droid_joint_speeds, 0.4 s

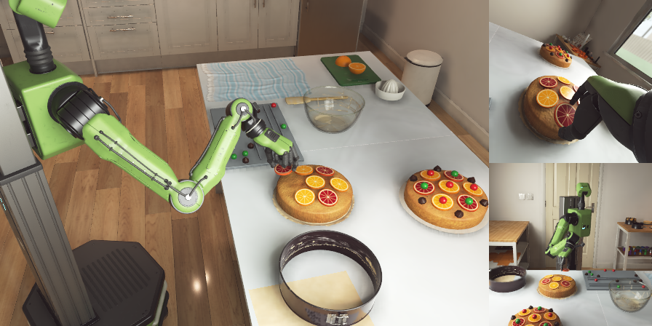R joints 27 41 108 -109 60, 519 -472 100, 14 -13 -98, 34 -92 17, 36, tips 15 11 124, 15 79 125, 6 44 68, -10 42 61. Torso joints 537. Base. Camera -259 -1182 907, 52 60 -61, 75 -66 0

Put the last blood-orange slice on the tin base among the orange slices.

[-0.22, 0.11, -0.15, 0.30, 0.32, 0.78, 0.000, 0.000, 0.000, 0.000, 0.000, 0.000, 0.000, 0.000, 0.000, 0.000, 0.000, 0.000, 0.000, 0.000, 0.000, 0.000]
